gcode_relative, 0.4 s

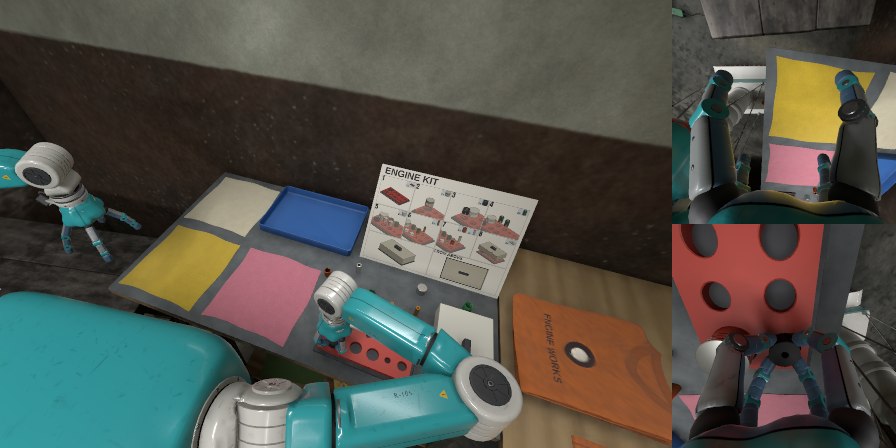R 289 -327 34, 0 -1 -100, -58 82 -1, 29, tips 0 -20 123, 21 0 123, 0 22 123, -21 0 123. L 343 268 203, 0 0 -100, 71 70 0, 126, tips 0 73 123, 73 0 123, 0 -73 123, -73 0 123. Base. Camera -24 -373 782, 68 12 -72, 20 -98 3

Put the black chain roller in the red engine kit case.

T1 G91 G1 X0.0 Y0.0 Z0.0 A0.0 B0.0 C0.0 S36.9
T1 M100 (thumb) 0.0 -9.3 1.2
T1 M100 (index) 12.4 -0.5 2.5
T1 M100 (middle) -0.5 12.0 2.8
T1 M100 (ring) -11.7 -0.5 1.9
